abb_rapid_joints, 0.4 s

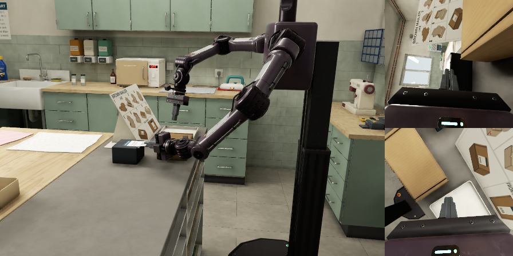R joints 90 32 -108 84 -58 3 81, 561 -108 130, 13 21 -97, 88 -47 2, 0. L joints 34 46 -83 73 34 12 -22, 621 191 81, 86 -50 -11, -13 0 -99, 0. Torso joints 862. Base. Camera 254 1525 517, 13 -96 -26, -99 -13 2
T_ROB_R: MoveAbsJ [89.5,32.0,-107.8,84.4,-57.7,2.5,80.9], vmax, fine, tool0;
T_ROB_R: g_MoveTo 0.0;
T_ROB_L: MoveAbsJ [34.0,46.5,-83.0,73.4,34.4,12.0,-22.2], vmax, fine, tool0;
T_ROB_L: g_MoveTo 0.2;
Set_torso [862.4];
Set_base [0.0,0.0,0.0];

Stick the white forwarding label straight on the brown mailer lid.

T_ROB_R: MoveAbsJ [89.5,32.1,-107.8,84.4,-57.7,2.5,80.9], vmax, fine, tool0;
T_ROB_L: MoveAbsJ [33.7,48.6,-83.1,77.2,34.6,10.6,-22.9], vmax, fine, tool0;
T_ROB_L: g_MoveTo 0.0;
